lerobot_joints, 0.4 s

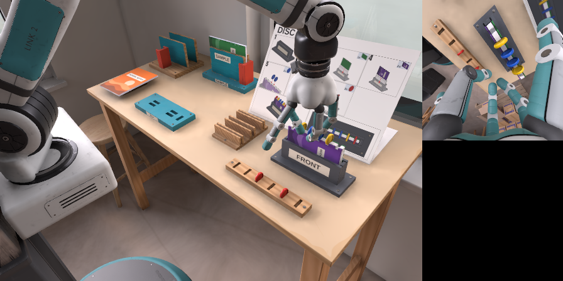R joints 31 31 91 -1 57 56, 559 -298 960, 0 -2 -100, 7 -100 2, 16, tips 0 -16 146, 104 -34 136, 10 13 146, -9 13 146, -104 -34 137. Torso joints 642. Camera 70 -624 1395, 44 65 -61, 78 -62 -10
{"j1.pos": 30.5, "j2.pos": 30.6, "j3.pos": 91.3, "j4.pos": -1.1, "j5.pos": 57.4, "j6.pos": 56.3, "grip.pos": 10, "thumb_x.pos": 0.0, "thumb_y.pos": -16.3, "thumb_z.pos": 145.8, "index_x.pos": 103.6, "index_y.pos": -33.9, "index_z.pos": 136.1, "middle_x.pos": 9.5, "middle_y.pos": 12.9, "middle_z.pos": 146.0, "ring_x.pos": -9.3, "ring_y.pos": 12.8, "ring_z.pos": 146.1, "little_x.pos": -103.8, "little_y.pos": -33.6, "little_z.pos": 136.9, "t1.pos": 641.6}

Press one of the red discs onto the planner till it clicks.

{"j1.pos": 29.6, "j2.pos": 22.0, "j3.pos": 109.2, "j4.pos": -0.8, "j5.pos": 48.7, "j6.pos": 57.1, "grip.pos": 11, "thumb_x.pos": 0.0, "thumb_y.pos": -16.7, "thumb_z.pos": 145.5, "index_x.pos": 110.8, "index_y.pos": -35.7, "index_z.pos": 130.5, "middle_x.pos": 9.7, "middle_y.pos": 13.3, "middle_z.pos": 146.0, "ring_x.pos": -9.5, "ring_y.pos": 13.5, "ring_z.pos": 146.6, "little_x.pos": -112.6, "little_y.pos": -36.8, "little_z.pos": 129.4, "t1.pos": 641.5}
